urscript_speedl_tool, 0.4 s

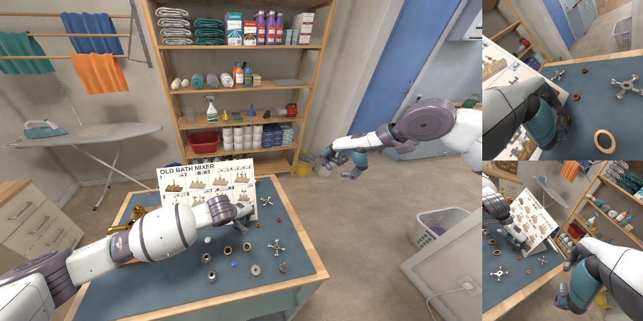R 328 362 423, 0 100 0, -65 0 76, 14, tips 24 35 133, 26 83 135, 9 55 93. L 9 669 417, 0 100 0, -52 0 -85, 0, tips 24 -46 133, 28 -70 135, 9 -54 82. Base. Camera 706, 0 59 81, 100 0 0

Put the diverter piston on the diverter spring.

speedl(in_tool([0.000, 0.000, 0.000, 0.00, 0.00, 0.00]), a=5) # right
rq_move(225) # right
set_thumb([0.000, 0.000, 0.000]) # right
set_index([0.000, 0.000, 0.000]) # right
set_middle([0.000, 0.000, 0.000]) # right
speedl(in_tool([-0.015, 0.012, -0.080, 0.00, 0.00, -0.05]), a=5) # left
rq_move(255) # left
set_thumb([0.000, 0.000, 0.000]) # left
set_index([0.000, 0.000, 0.000]) # left
set_middle([0.000, -0.005, -0.006]) # left
set_base([0.000, 0.000, 0.000])
